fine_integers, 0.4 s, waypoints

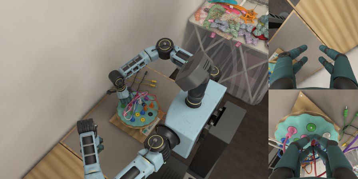R 429 -33 158, -20 -16 -97, 62 -79 0, 0, tips 18 -4 132, 19 7 134, -19 7 133, -19 -7 132. L 360 337 231, 0 0 -100, 68 73 0, 30, tips 18 23 131, 19 -23 131, -19 -23 131, -19 23 131. Base. Camera -99 628 1360, 36 -50 -79, -81 -59 0
42948,-3321,15802,28673,9912,-3644,0,1808,-410,13221,1857,663,13367,-1857,720,13261,-1857,-744,13155,36010,33687,23145,11494,29221,15,2960,1832,2285,13099,1857,-2295,13094,-1857,-2327,13076,-1857,2318,13139,0,0,0

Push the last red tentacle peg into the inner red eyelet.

42969,-3260,15173,28791,9950,-3335,0,1808,690,12721,1857,-1240,12366,-1857,-1162,12351,-1857,695,12516,36134,33778,23045,11504,29245,-1,2964,1831,2290,13096,1857,-2305,13088,-1857,-2338,13070,-1857,2328,13133,-3,13,2
